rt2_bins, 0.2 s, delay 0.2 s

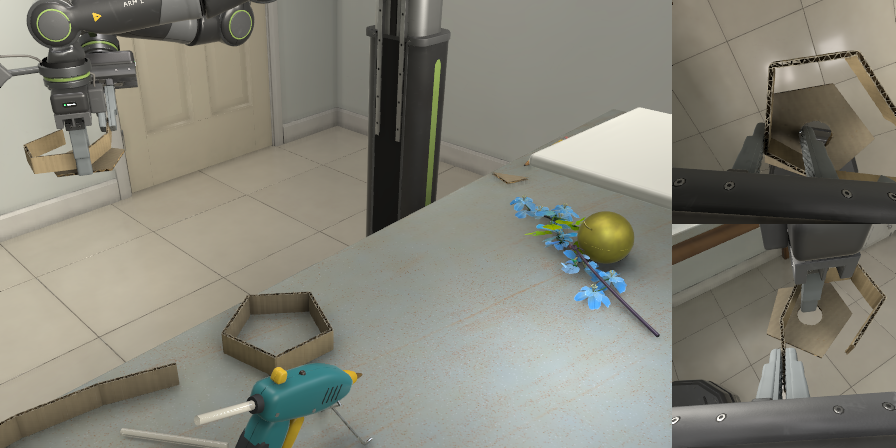R 519 -122 84, 34 63 -70, 88 -48 0, 4. L 601 -46 62, 0 0 -100, -43 -90 0, 35. Camera 966 861 445, -62 -62 -48, -71 71 0

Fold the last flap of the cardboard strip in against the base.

0 133 126 128 127 127 157 245 128 128 128 128 128 128 179
